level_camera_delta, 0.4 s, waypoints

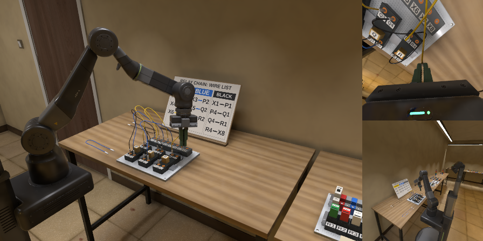R -19 558 1052, -6 97 -24, 97 12 23, 5. Base. Camera 677, -2 39 92, 100 5 0

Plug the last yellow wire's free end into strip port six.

R494490539545475509496 B500500500
